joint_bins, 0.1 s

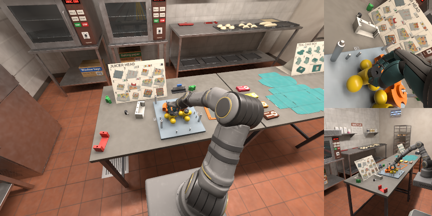R joints 42 31 34 108 22 18 -62, 529 -28 94, -1 0 -100, 89 45 -1, 24, tips 11 20 104, 18 57 105, 3 56 105. Torso joints 591. Base. Head -12 47. Camera 18 142 713, 67 -14 -73, -20 -98 0

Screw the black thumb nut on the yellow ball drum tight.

89 121 91 132 128 121 160 28 128 128 128 128 128 128 128 128 128 128 128 128 128 128 128
